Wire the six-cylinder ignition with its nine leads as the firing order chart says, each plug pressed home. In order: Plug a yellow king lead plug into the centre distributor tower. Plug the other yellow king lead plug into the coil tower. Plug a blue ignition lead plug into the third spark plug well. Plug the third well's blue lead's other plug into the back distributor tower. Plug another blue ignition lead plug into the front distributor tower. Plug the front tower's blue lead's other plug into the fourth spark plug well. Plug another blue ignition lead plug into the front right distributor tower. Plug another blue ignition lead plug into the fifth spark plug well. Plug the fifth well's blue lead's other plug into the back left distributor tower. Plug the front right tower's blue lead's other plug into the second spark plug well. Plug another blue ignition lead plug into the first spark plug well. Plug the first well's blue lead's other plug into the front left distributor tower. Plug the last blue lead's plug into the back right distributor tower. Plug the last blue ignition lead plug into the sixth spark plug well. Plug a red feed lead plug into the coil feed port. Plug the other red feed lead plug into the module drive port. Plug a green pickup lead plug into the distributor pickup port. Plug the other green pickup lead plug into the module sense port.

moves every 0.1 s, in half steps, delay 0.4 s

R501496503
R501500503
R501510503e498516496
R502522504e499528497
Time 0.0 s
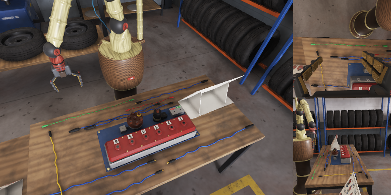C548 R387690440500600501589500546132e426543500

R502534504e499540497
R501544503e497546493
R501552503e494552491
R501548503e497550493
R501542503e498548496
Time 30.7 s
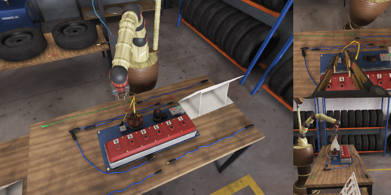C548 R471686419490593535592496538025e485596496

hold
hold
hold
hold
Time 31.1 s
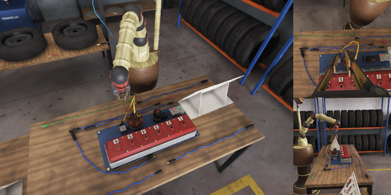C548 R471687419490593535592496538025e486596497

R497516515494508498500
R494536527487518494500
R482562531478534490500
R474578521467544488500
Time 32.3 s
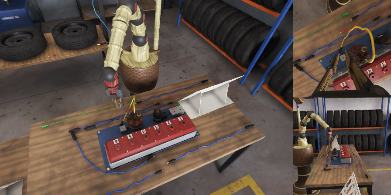C548 R464715424508600502599492493025e478590510

R503522499
hold
hold
hold
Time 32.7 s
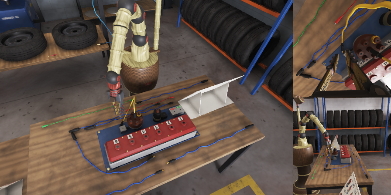C548 R462731422503598481594490467025e477592511

hold
hold
R502498501
hold
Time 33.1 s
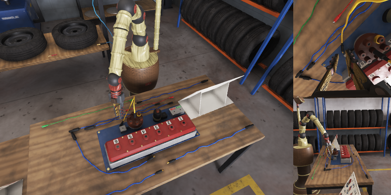C548 R462734422503598479594490466025e477593511

hold
hold
R502516504
R505538503
R507558504
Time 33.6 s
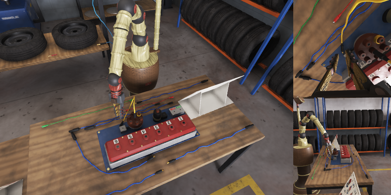C548 R462734422503598479594490466025e477593510

R507560500
R507552504500498500500
R505534503
R503514502
hold
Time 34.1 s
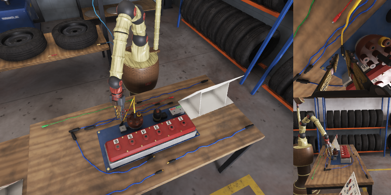C548 R463741422503598479594490466025e477597507

R501496503
hold
hold
R501502503
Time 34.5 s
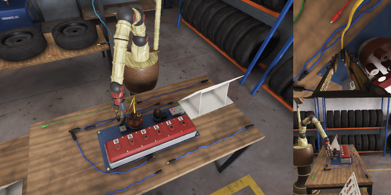C548 R464750422503598479594490467025e476601503

R502506504
R502508504
R502508504
R502508504
R501508506
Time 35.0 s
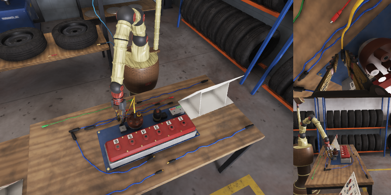C548 R464750422503598479594490467025e476601502

R501508506
R502508504
R502506501
R501506496
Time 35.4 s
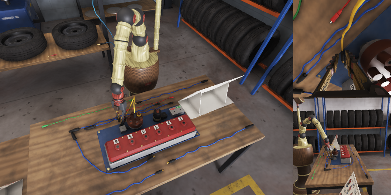C548 R464753422503598479594490467025e476603501

R501506496
R501506496
R499506497
R498506496
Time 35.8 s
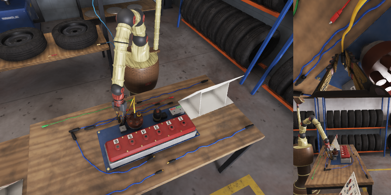C548 R464755422503598479594490467025e476604500

R501496503
hold
hold
hold
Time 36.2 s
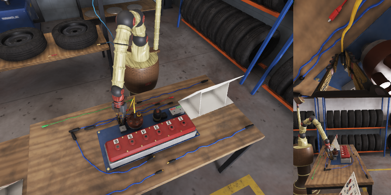C548 R464757421503598479594490467025e476606499

hold
hold
hold
R501496503499500502475
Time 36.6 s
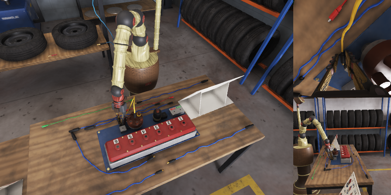C548 R464757421503598479594490467025e476606499

hold
hold
hold
hold
hold
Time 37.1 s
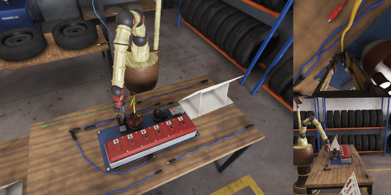C548 R464757421503598479594490467025e476606499

hold
hold
hold
hold
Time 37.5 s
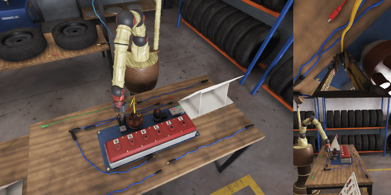C548 R464757421502598479594491467015e476605499

hold
hold
R505472510501504498500
R510446518507510497500
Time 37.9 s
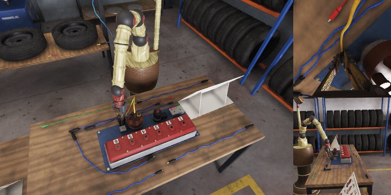C548 R464757421502598479594491467014e476605499

R516426527514524493500
R521424530524534489500
R524430530529540485500
R524442525529542481500
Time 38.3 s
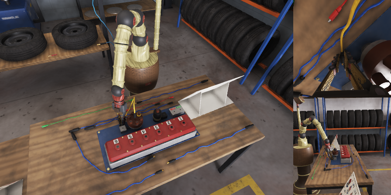C548 R465755422503598479594490466014e476604500

R524452525528544480500
R524454525524544478500
R527452527522544476500
R532452528522542474500
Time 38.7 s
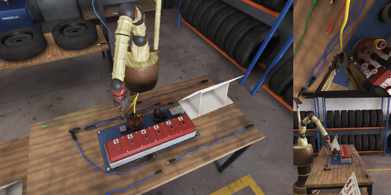C548 R468741427506599491584490446014e478597505

R535448527520542473500
R539448528520544470500
R547444531516544468500
R556442532514544468500
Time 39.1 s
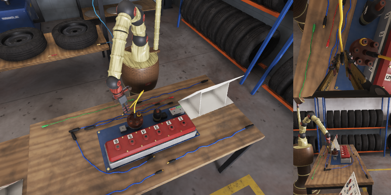C548 R473732432520598505561491422014e477594506

R562444529512544467500
R568448528510544466500
R572456521507546467500
R573462516506546466500
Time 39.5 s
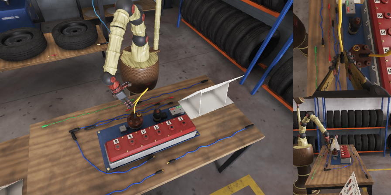C548 R481722437541591508533493406014e474591510

R569472511501546465500
R561480506497548465500
R554486502493548467500
R549490498490548467500
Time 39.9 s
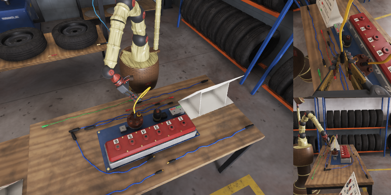C548 R495712442560580497501496400014e475586518

R543494497487546468500
R538498493485546471500
R533502493485544476500
R533504493484540477500
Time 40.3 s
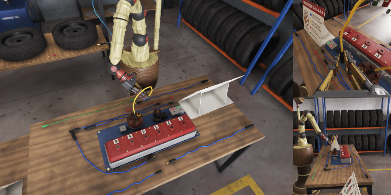C548 R508708443573564474468499405014e477584525

R533508490483538479500
R532514487483536482500
R533522483484532485500
R532530480486528489500
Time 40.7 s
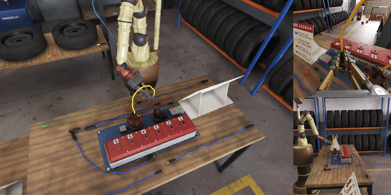C548 R516708441571546446440500420014e480586529

R525532480490520493500
R517530485495510497500
R508516491497504498500
hold
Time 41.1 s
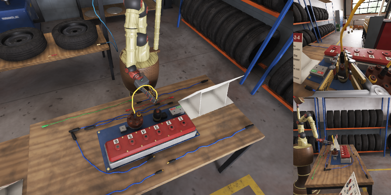C548 R523711438560530426422501437014e486593525

hold
hold
hold
hold
